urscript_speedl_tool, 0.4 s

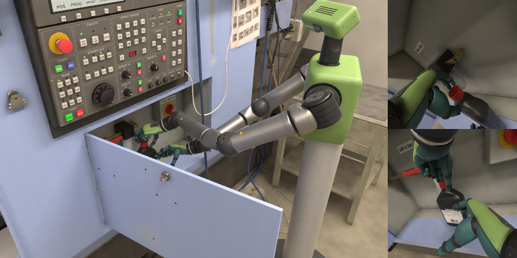R -159 933 1241, -66 58 -48, -65 -11 76, 96, tips 15 -12 123, 21 106 124, 4 106 125, -13 107 122, -28 104 102. L -248 846 1287, -37 93 1, 93 37 -4, 49, tips 15 -15 125, 24 -80 125, 6 -79 125, -10 -40 65, -22 -40 58. Camera 1069, -1 51 86, 100 1 0

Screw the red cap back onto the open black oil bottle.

speedl(in_tool([0.000, -0.001, 0.001, 0.00, 0.00, 0.00]), a=5) # right
rq_move(0) # right
set_thumb([0.000, 0.000, 0.000]) # right
set_index([0.000, 0.000, 0.000]) # right
set_middle([0.000, 0.000, 0.000]) # right
set_ring([0.000, 0.000, 0.000]) # right
set_little([0.000, 0.000, 0.000]) # right
speedl(in_tool([0.000, -0.001, 0.000, -0.30, -0.58, 0.73]), a=5) # left
rq_move(127) # left
set_thumb([0.000, 0.000, 0.000]) # left
set_index([0.000, 0.003, 0.001]) # left
set_middle([0.000, 0.000, 0.000]) # left
set_ring([0.000, 0.000, 0.000]) # left
set_little([0.001, 0.004, 0.005]) # left
